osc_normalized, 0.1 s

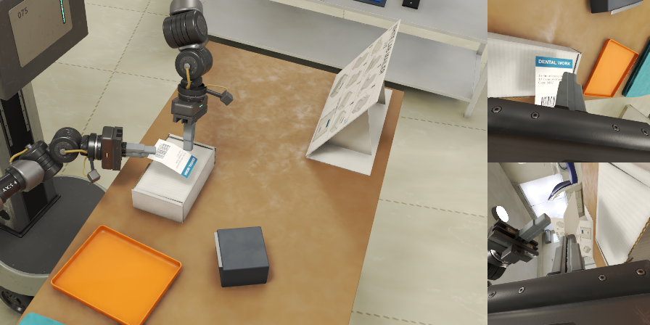R 518 -110 972, 88 47 -8, -7 -4 -100, 0. L 609 -82 1015, 14 -36 -92, 10 -92 38, 0. Base. Camera 1129 -1029 2067, -25 65 -71, 90 43 7

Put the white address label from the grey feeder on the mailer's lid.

[-0.002, 0.005, -0.001, 0.000, 0.000, 0.000, 1.00, 0.000, 0.000, 0.000, 0.000, 0.000, 0.000, 1.00, 0.000, 0.000, 0.000]
